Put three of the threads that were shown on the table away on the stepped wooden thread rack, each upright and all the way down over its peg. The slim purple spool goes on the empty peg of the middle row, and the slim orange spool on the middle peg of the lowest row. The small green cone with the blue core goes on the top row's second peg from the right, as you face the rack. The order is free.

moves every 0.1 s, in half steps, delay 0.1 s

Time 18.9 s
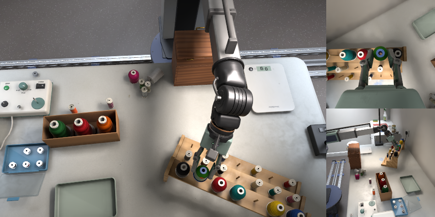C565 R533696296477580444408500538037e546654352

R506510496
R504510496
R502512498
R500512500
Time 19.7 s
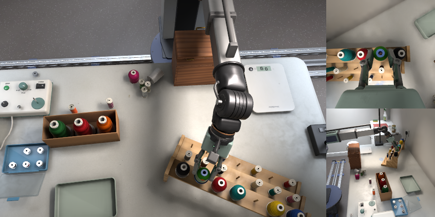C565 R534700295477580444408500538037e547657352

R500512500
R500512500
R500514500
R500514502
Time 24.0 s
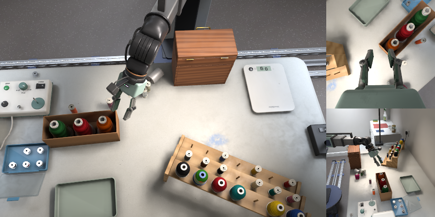C565 R469705346466582454420500560039e500661394

R389526563502514500500
R389530563502514500500
R391534559502516500500
R393538558502516500500
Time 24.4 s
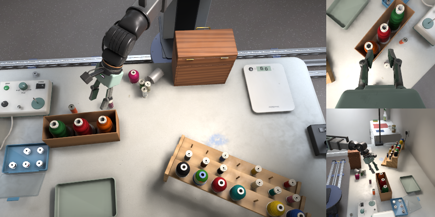C565 R450710357462583458426500567039e485664402

R402544552502514500500
R412550544500512500500
R433552529500508500500
R453554514
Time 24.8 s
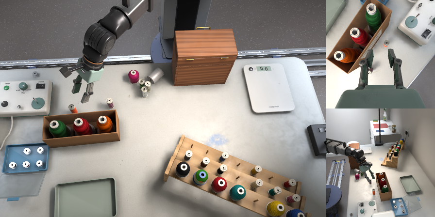C565 R432719367459583462432500573039e469672409

R474544503
R488534499500502500500
R494518498
hold
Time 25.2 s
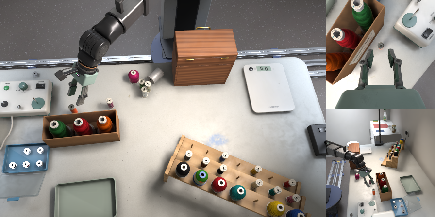C565 R428725367459583462432500574039e466677409

hold
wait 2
R496514496
R490528490
R483546483
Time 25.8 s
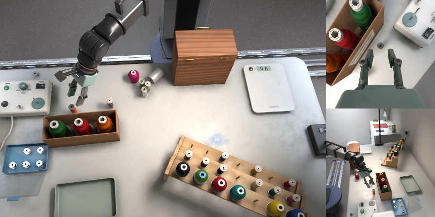C565 R428727366459583462433500574039e466679408

R481552481
R483552483
R487546487
R488534492
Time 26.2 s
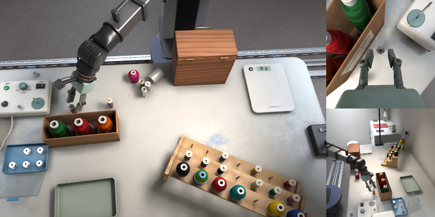C565 R424736363459583462433500574039e463687405

R492526494
R494516496
hold
hold
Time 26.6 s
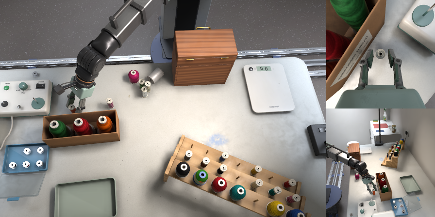C565 R423740362459583462433500574039e461690404

R500500500500500500474
hold
hold
hold
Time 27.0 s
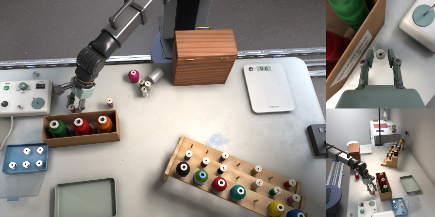C565 R423740362459583462433500574032e461690404

hold
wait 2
R500500500500500500490
hold
hold
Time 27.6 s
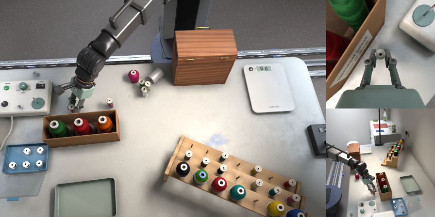C565 R423740362459583462433500574021e461690404

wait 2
R500480500
R502458500
R504424500
R508402498
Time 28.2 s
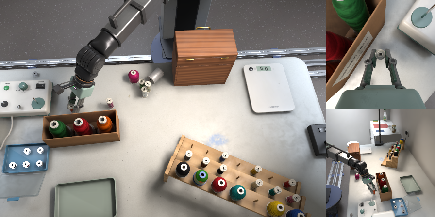C565 R423737362459583462433500574021e461688404

R518382493
R533376487500498500500
R555380482500496500500
R573392475500494500500
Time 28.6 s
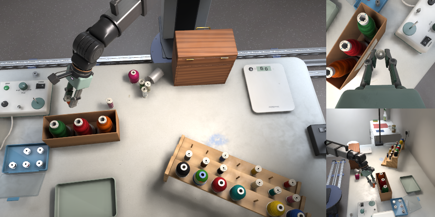C565 R427715361459583462432500574021e466667402

R593412470500492500500
R608432462500488500500
R620454461502486500500
R626470457500486498500
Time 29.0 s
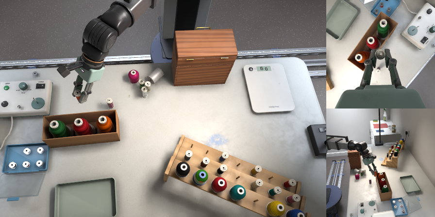C565 R441701356461583461429500571021e476657400

R630488457500486498500
R630498457500484498500
R630510457500484500500
R630516455500484500500
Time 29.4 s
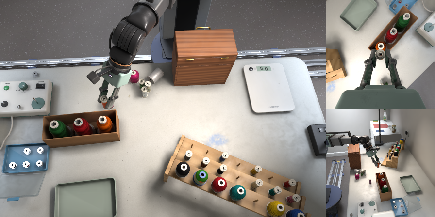C565 R463698349464583458423500564021e493654396

R630520455500484500500
R630520457500484498500
R630522457500484498500
R628522457500484498500
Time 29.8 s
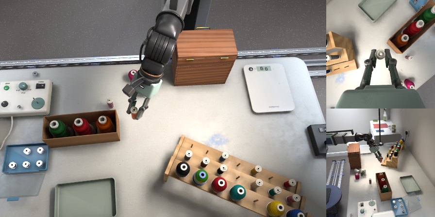C565 R486701341468583455418499557021e511657391

R630524457500484500500
R630522457500484500500
R630522457498486500500
R628522457498486498500
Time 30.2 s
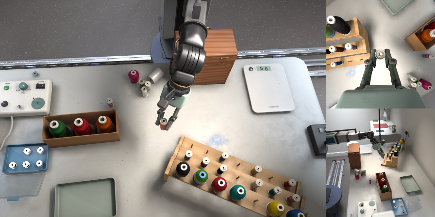C565 R509705334473583452413499549021e528660385

R628524457500486498500
R628524457500484498500
R630524457500484500500
R628526457500486500500
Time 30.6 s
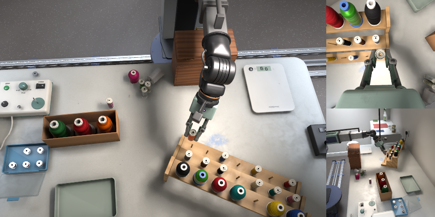C565 R531709326477583450409500541021e545663379

R628528457500486500500
R626530457500486500500
R620532459500486500500
R610536463500488498500
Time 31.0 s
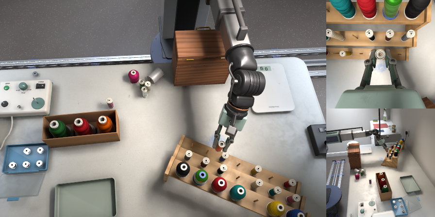C565 R554714318481583448406499533021e562667373

R587540468500490498500
R563542475
R535536483
R516530493
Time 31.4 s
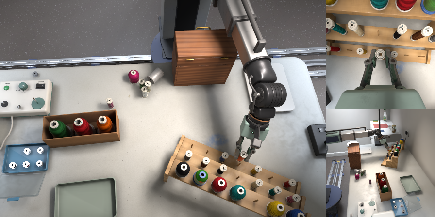C565 R571721312485583447404500527021e576675366

R502520498
hold
R498502500
hold
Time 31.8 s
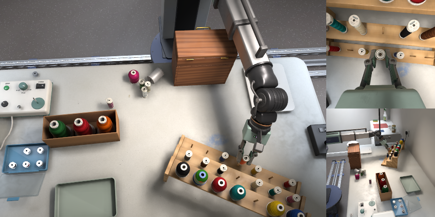C565 R572725311485583447404500527021e576677366

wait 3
R500502498
R500506498
R498510496
R498512498
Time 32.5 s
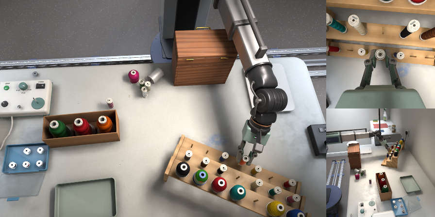C565 R572725311485583447404500527021e576677366

R498514498
R500514500
R500514500
R500514500
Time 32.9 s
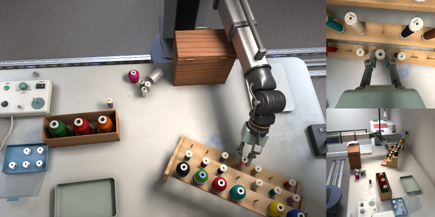C565 R572727311485583447404500527021e576679366

R500514500
R500514500
R500512500
R500512500
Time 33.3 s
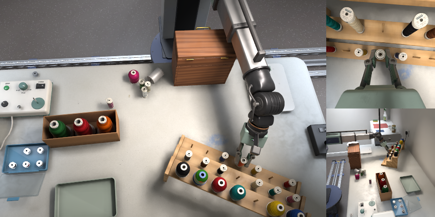C565 R572730311485583447404500527021e576682365

R500512500
R500514500
R500514500
R500514500
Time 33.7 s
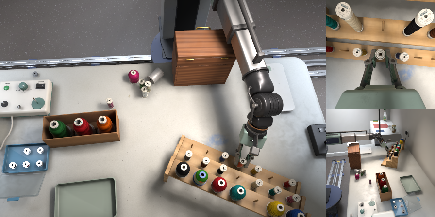C565 R572732311485583447404500527021e576684365

R500514500
R500514500
R500514500
R500512500
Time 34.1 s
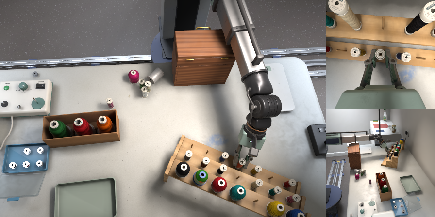C565 R572735311485583447404500527021e576685365

R500510500
hold
hold
hold
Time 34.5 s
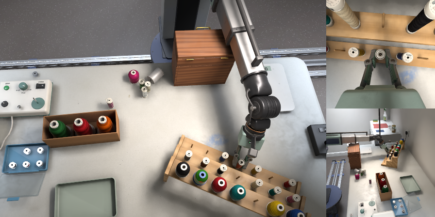C565 R572736311485583447404500527021e576687365

R500500500500500500515
hold
hold
hold
R502498502
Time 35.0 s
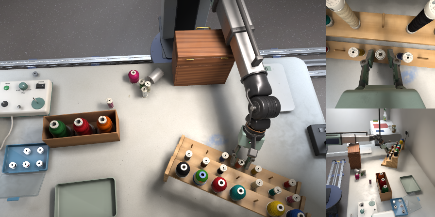C565 R572736311485583447404500527036e576687365

R503486512
R505470524
R504446542
R498430556
R473428569498502500500
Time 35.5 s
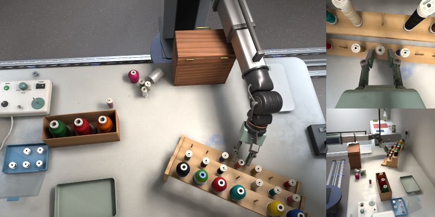C565 R573730315485583447404500527036e576680372

R445434576498504500500
R417450577498508500500
R401460572498510500500
R393472568498512502500
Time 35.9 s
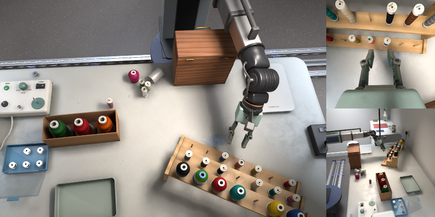C565 R565720327484583446404500529036e570673382

R387478563498512502512
R385484561498514502500
R383488559498514502500
R383490557498514502500
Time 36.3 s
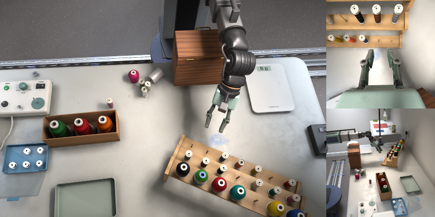C565 R546715338480582446407500536040e555670394

R384490555496514502500
R382492553496516502500
R382494553496516502500
R380494553498516502500
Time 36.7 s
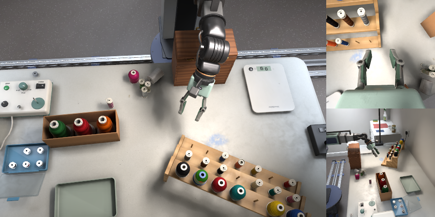C565 R523714350474581447411501545048e537669406

R380496553498516502500
R380496553498518504500
R382498553498518504500
R382502553498518504500
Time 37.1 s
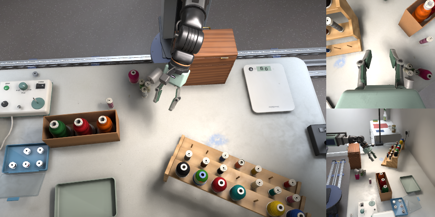C565 R501713359468579448415501553048e523669414

R380504553498518502500
R380510551498520502500
R380516549498520502500
R388524543498518504500
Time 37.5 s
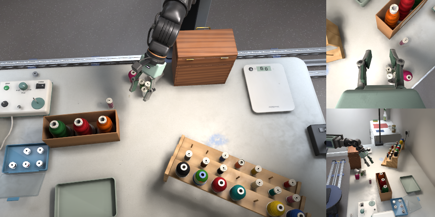C565 R483714367463579451421501561048e512670419

R400534536500516504500
R423542523500512502500
R447546512500508502500
R470542503
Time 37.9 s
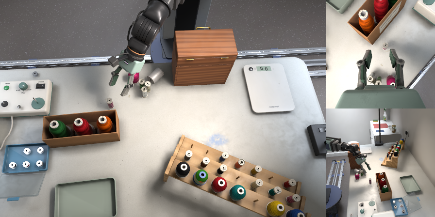C565 R464720374457578454428501569048e499676422

R486532499
R494520498
hold
hold
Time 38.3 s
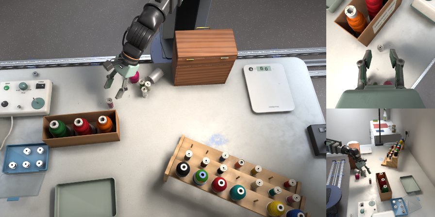C565 R461725374456577454428500570048e498680422

hold
hold
R496514494
R493528488
R487546481
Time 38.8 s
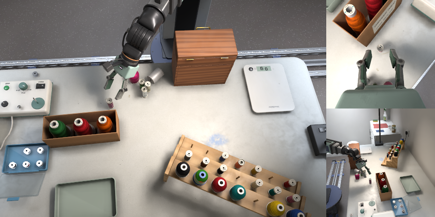C565 R460727373456577454428500570048e497682421

R485552481
R485552483
R489544488
R490534492
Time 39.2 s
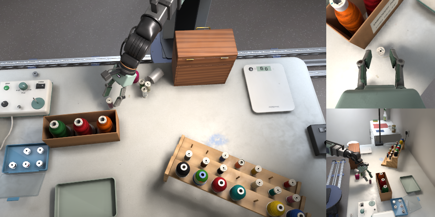C565 R458736370456577454428500570048e495689418

R492526494
hold
R498508498
hold
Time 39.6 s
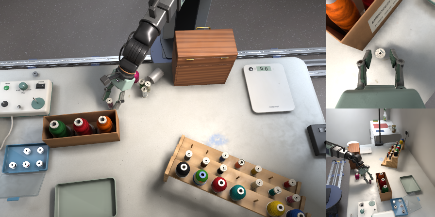C565 R457740369456577454428500570048e494692417

R500500500500500500465
hold
hold
hold
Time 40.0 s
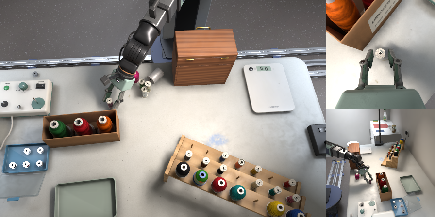C565 R457740369456577454428500570028e494692417

hold
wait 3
R500482500
R502462500
R504430498
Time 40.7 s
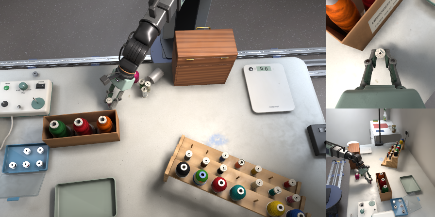C565 R457737369456577454428500570021e494690417

R510408492
R525392483500498500500
R543390472500494500500
R564398461500490500500
